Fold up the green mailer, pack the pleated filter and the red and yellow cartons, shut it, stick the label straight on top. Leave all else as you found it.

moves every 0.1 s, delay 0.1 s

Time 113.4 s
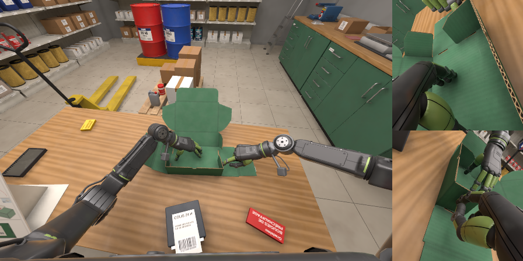C548 R550642324480598503404479516000t533578595i529608622m506540564r490538559l478537555e627569270 L494647338501600501402501482096t515512623i521394624m505394625r487393622l472396602e428613276 E499548

R468514482
R477511480500500499500e493501510
R490505489 Lm499498501
Ri501501499
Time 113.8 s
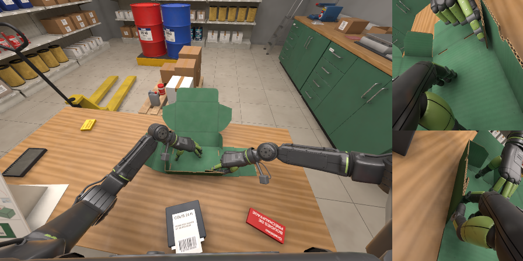C548 R537648319485599502403485517000t533578595i528612621m506540564r490538559l478537555e622570277 L495647338501600501402501482096t515512623i521394624m504393625r487393622l472396602e429613276 E499548

hold
R507496504i501500500
R518489513i501499500 Lm500498500
R527485516501500502500i501498501
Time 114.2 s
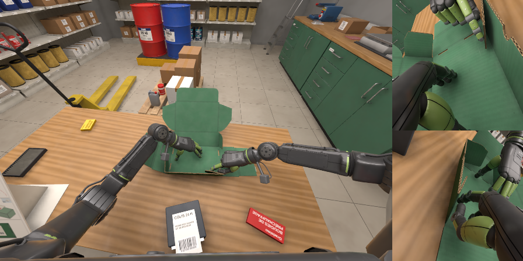C548 R538648320485599502403485517000t533578595i528612620m506540564r490538559l478537555e622570277 L495647338501600501402502483096t515512623i521394624m504394626r487393622l472396602e428613276 E499548

R533484511501500505500
R535485504501500506500
R535484500501500506500i500499500
R529485491501500500500 Lm500498500
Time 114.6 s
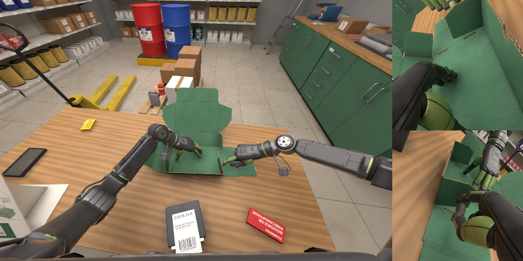C548 R553640324478598504404478517000t533578595i529611621m506540564r490538559l478537555e628569269 L494647338501600501402502483096t515512623i521394624m504394626r487393622l472396602e428613276 E499548

R516487475500501491500
R500490464501503487500
R488491460504504488500e508481484
R477492465505504491500e504486494
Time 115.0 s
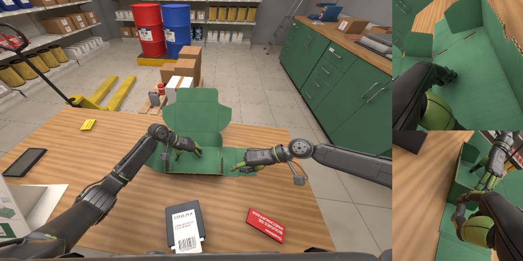C548 R558636313490599506402489519000t533578595i529610621m506540564r490538559l478537555e633562259 L494647338501600501402502482096t515512623i521394624m504394625r487393622l472396602e428613276 E499548

R463494481503502495500e495501515 Lm500498500
R455497497501501498500e486511533
R463499508
R477499512
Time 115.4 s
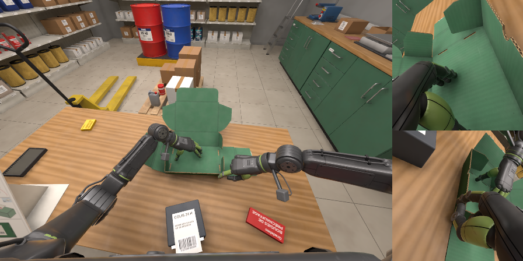C548 R543634307497599510402495521000t533578595i529610621m506540564r490538559l478537555e632562264 L494647338501600501402501482096t515512623i521394624m504393625r487393622l472396602e428613276 E499548

R489499508
hold
hold
Ri499500501
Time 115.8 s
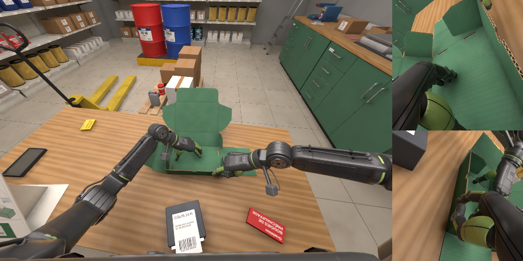C548 R539634310497599510402495522000t533578595i529610621m506540564r490538559l478537555e628563271 L494647338501600501402501483096t515512623i521394624m504393625r487393622l472396602e428613276 E499548

hold
Ri499500500
Ri499501500
R499500500 Lm500499500
Ri499500500
Ri500501499
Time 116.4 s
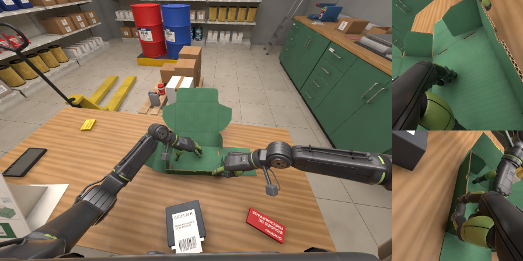C548 R539634310497599510402495522000t533578595i529611622m506540564r490538559l478537555e628564271 L494647338501600501402501482096t515512623i521394624m504393625r487393622l472396602e428613276 E499548

hold
Ri500500499
R500499504i500499500
R500499511
R500499512i500499500
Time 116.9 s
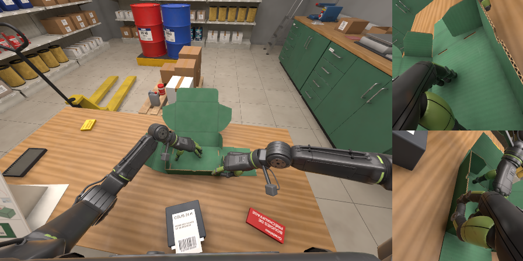C548 R539634311497599510402495522000t533578595i529610621m506540564r490538559l478537555e628564271 L494647338501600501402501482096t515512623i521394624m504393625r487393622l472396602e428613276 E499548

hold
Lm500499501
Ri499500501
hold
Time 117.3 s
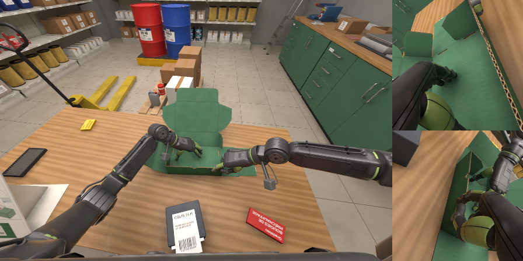C548 R539634314497599510402495521000t533578595i530610621m506540564r490538559l478537555e627564273 L495647338501600501402501482096t515512623i521394624m504393625r487393622l472396602e428613276 E499548

Ri498499501
hold
R500494498
R500486496
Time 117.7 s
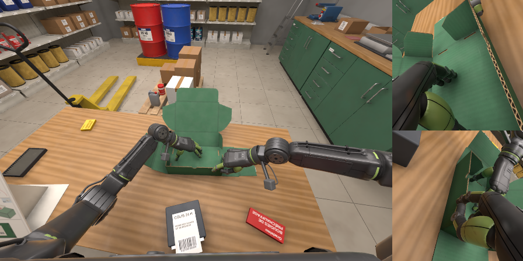C548 R539634314497599510402495521000t533578595i529609622m506540564r490538559l478537555e627564273 L495647338501600501402502482096t515512623i521394624m504394625r487393622l472396602e428613276 E499548

R500483502i499500500
R500485513
R500495518 Lm501499500
R500507515i501501500
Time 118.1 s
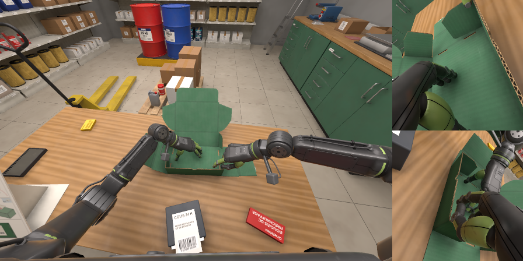C548 R539628317497599511402495522000t533578595i528609622m506540564r490538559l478537555e627562273 L495647338501600501402501482096t515512623i521394624m504393625r487393622l472396602e428613276 E499548

R500514507
R499514499
R499510493
R499503491
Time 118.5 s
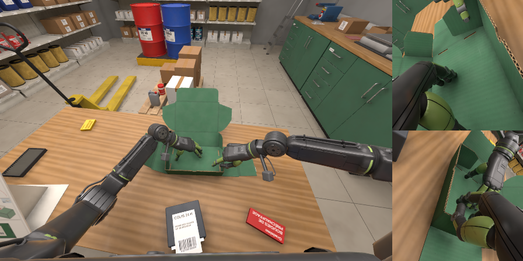C548 R539634319497599510403495522000t533578595i529610622m506540564r490538559l478537555e626564275 L495647338501600501402501482096t515512623i521394624m504393625r487393622l472396602e428613275 E499548

R499500492 Lm500500501
hold
R500492502
R501481509
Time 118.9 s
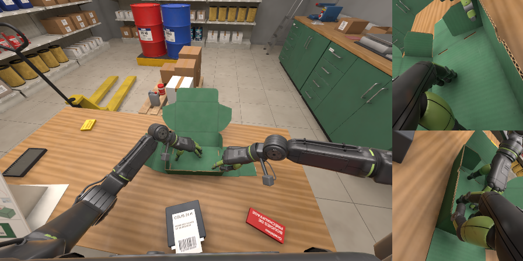C548 R539634317497599510403495522000t533578595i529610622m506540564r490538559l478537555e626564274 L495647338501600501402502482096t515512623i521394624m504393625r487393622l472396602e428613276 E499548

R503470513
R508463513499499499500
R517466517497498500500
R527475523495498501500e503490497
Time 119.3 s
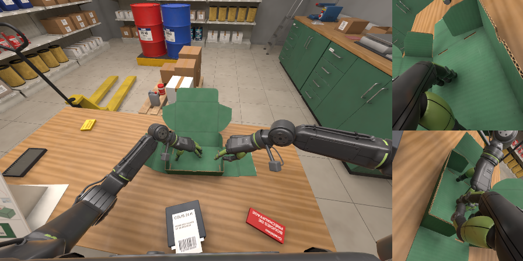C548 R542621323497600509402495521000t533578595i529610622m506540564r490538559l478537555e627560274 L495647338501600501402502482096t515512623i521394624m504394625r487393622l472396602e428613276 E499548

R534482527495497501500e500492501
R536484528495497501500
R526488520496498501500
hold
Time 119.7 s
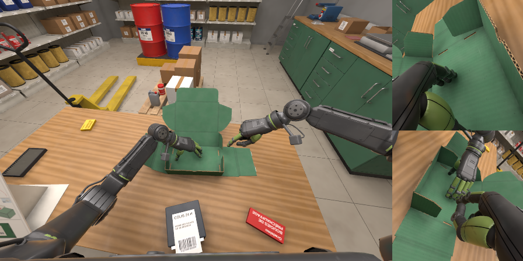C548 R556613334495600502402494518000t533578595i529610622m506540564r490538559l478537555e628556273 L495647338501600501402502482096t515512623i521394624m504394626r487393622l472396602e428613276 E499548

R501498501 Lm500499500
R499499499
hold
Rt500498503m500500501
Rt498483517i497499501m500498515r500500504l501500501
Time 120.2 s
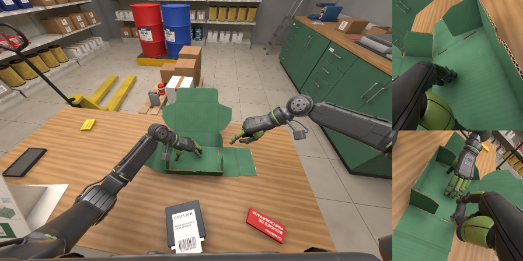C548 R558613335495600501402494517000t533578595i529610622m506540564r490538559l478537555e627556273 L495647338501600501402502482096t515512623i521394624m504393625r487393622l472396602e428613276 E499548

Rt493456530i495497502m499513544r500501532l502496516
Rt488431527i493496502m499547557r498524558l499508542
Rt487435514m499558544r497558557l495543551
Rt488450500m499547518r497568530l492570529
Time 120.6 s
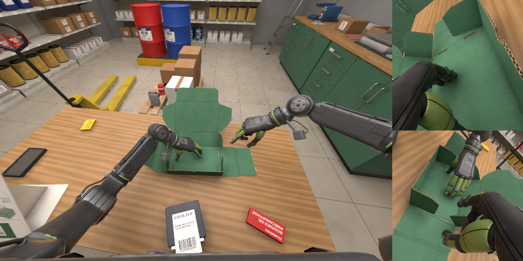C548 R558613335495600501402495517026t527538624i524608623m505552608r490537592l479533574e627556273 L495647338501600501402501482096t515512623i521394624m504394625r487393622l472396602e428613276 E499548

Rt493473495m500524501r500546505l496553507
Rm500514499r500520497l498529493
Rl500509496
R498499500t499503501i500497501m500497500r500499500l500502499
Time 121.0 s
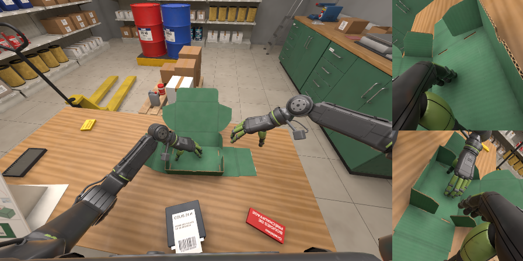C548 R558613335495600501402495517096t516489623i521606624m504602625r488604622l472599605e627556273 L495647338501600501402501482096t515512623i521394624m504394625r487393622l472396602e428613276 E499548

R487500510499498499500t499518501i500483501m500488500r500488500l500492504 L499503498
R470501524499496498500i500484501m500488500 L499505498
R460502532499494497500t500513500i500488500m500488500r500489500l500493503
R459503533500494496500t500512500i500488500m500488500r500488500l501490503
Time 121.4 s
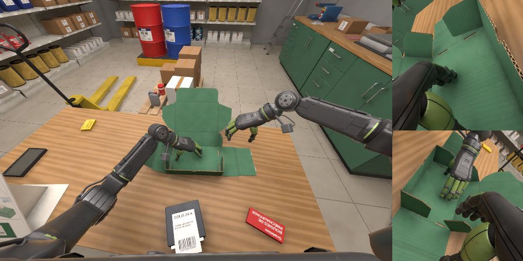C548 R549613342496600500401496513072t515504624i521590625m504593625r488595622l472595607e622557281 L495647338502600501402502482096t515512623i521394624m504394625r487393622l472396602e428613276 E499548

R465513528501495497500t500513500i500487500m500488500r500488500l500490502e463504535
R475525520501497498500t500507500i500488500m500488500r500488500l500486501 Lm499499501
R488523510t500504500i500495500m500495500r500494500l500495500
R496510503t500502500i500498500m500495500r500495500l500496500
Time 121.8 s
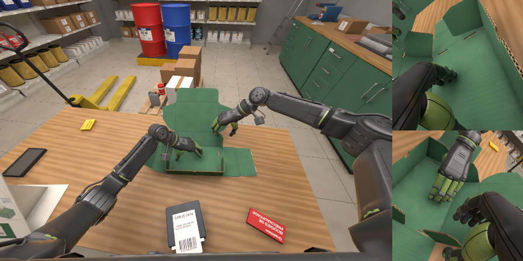C548 R537621353500600499400500507047t515515624i521576625m504578625r488581622l472581609e607560296 L495647338502600501402502482096t515512623i521394624m504394625r487393622l472396602e429613275 E499548

Rt500503500i500499500r500496500l500498500
Ri500497500m500499500
Rt501500500i500499500m500499500l500499500 Lt501500500
Rt500501500l500499500
Ri500501500
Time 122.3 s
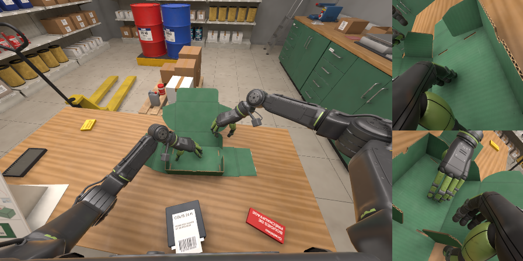C548 R536622353500600500400500507042t515518624i521574625m504576625r488576622l472578609e606562297 L495647338502600501402502483096t515512623i521394624m504394625r487393622l472396602e428613275 E499548

R500500499
hold
Lt500499500
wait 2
R500507499
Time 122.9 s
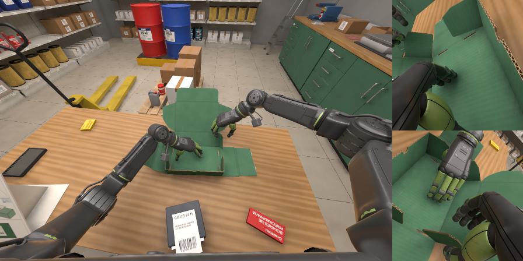C548 R536622353500600500400500507041t515519624i521575625m504575625r488576622l472578609e606562297 L495647338502600501402502483096t515512623i521394624m504394625r487393622l472396602e429613275 E499548

R500517499 Lt501499500
R500524499 Lt501498500m500499501
R500524500
R499517500 Lt501497500
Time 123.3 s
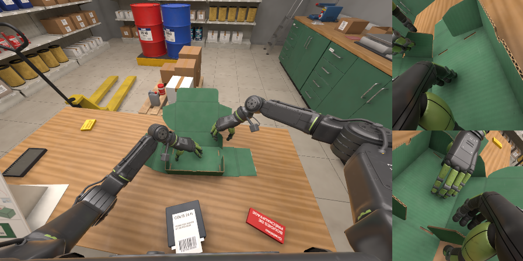C548 R537630353500600499400500507041t515519624i521575625m504575625r488576622l472578609e605565297 L495647338502600501402502483096t516511623i521394624m504394625r487393622l472396602e429613275 E499548

R499507499 Lt500497501
hold
Rt500502500i500498500m500498500r500497500l500498500
Rt500505500i500495500m500495500r500495500l500495500 L499505498
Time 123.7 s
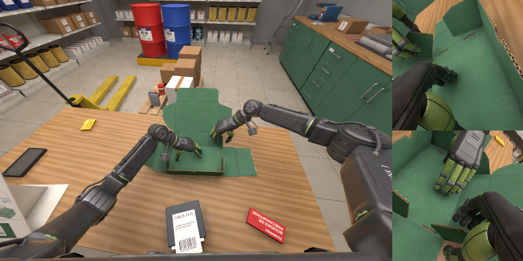C548 R536634353500600500400500507041t515519624i521575625m504575625r488576622l472578609e604568297 L495647338502600501402502482096t516509623i521394624m504394625r487393622l472396602e429613275 E499548

Rr500495500 Lt500499500
Rt500504500i500495500m500495500r500495500l500495500
Rt500504500i500495500m500495500r500495500l500495500
Rt500504500i500495500m500495500r500495500l500495500
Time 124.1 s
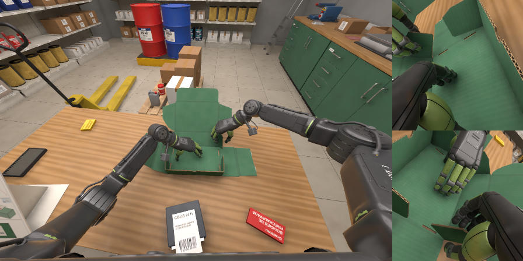C548 R536634353500600500400500507030t515524624i521569625m504569625r488569622l472572609e604568297 L495647338502600501402502483096t516509623i521394624m504394625r487393622l472396602e429613275 E499548

Rt500504500i500495500m500495500r500495500l500495500
Rt500504500i500495500m500495500r500495500l500494500
Rt500504500i500495500m500495500r500494500l500494500
Rt500505500i500495500m500495500r500494500l501494500 Lt499498500m500498500
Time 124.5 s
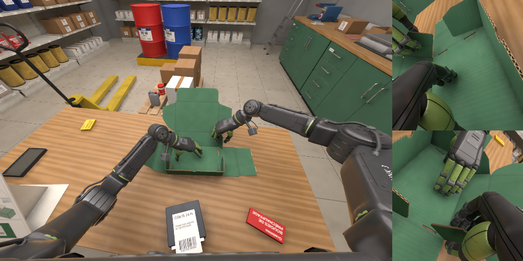C548 R536634353500600500400500507019t515528624i521563625m504563625r488563622l472565609e604568297 L495647338502600501402502483096t516509623i521394624m504394625r487393622l472396602e429613275 E499548

Rt500505500i500495500m500495500r500494500l501494500
Rt500505500i500495500m500495500r500494500l500494500 Lt499499500
Rt500505500i500494500m500495500r500494500l500495500
Rt500505500i500494500m500495500r500494500l500495500
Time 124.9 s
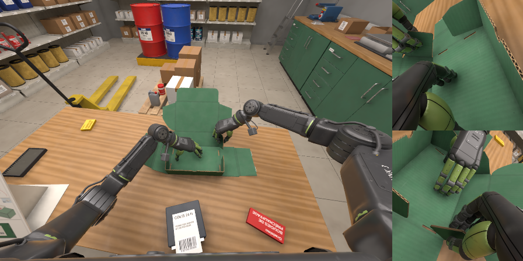C548 R536634353500600500400500507007t515534625i521557626m504557625r488556622l472557609e604568297 L495647338502600501402502482096t516509623i521394624m504393625r487393622l472396602e429613275 E499548

Rt500503500i500495500m500495500r500499499 Lm500499501
Rt501510497i499495498m500498499r500497498l500496500
Rt502524489i499489494m500496496r501495498
Rt505536481i499484490m500492494r501494497
